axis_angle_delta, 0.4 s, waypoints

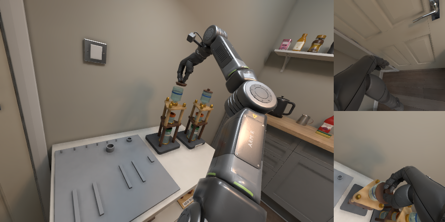R 316 -727 420, 0 1 -100, 80 -60 -1, 7, tips 15 36 124, 25 58 126, 6 58 125, -10 42 56, -22 42 51. L 569 79 381, 0 0 -100, -100 0 0, 96, tips 15 12 123, 21 -106 124, 4 -106 125, -13 -107 122, -28 -104 102. Base. Head -68 17. Camera 160 -90 500, 27 -89 -37, -90 -37 23

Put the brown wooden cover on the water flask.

right position: 1.3 -1.6 -0.8; rotation: -0.24 -0.08 -0.97 3.6; gripper: 0.0; thumb: 0.2 1.1 -0.3; index: -0.2 -0.7 -0.2; middle: 0.1 -0.4 -0.2; ring: 0.0 -0.1 0.1; little: 0.1 -0.1 0.1
left position: -0.1 0.0 0.1; rotation: -0.44 0.34 0.83 0.1
base: 0.0 0.0 0.0
head: 0.2 0.0
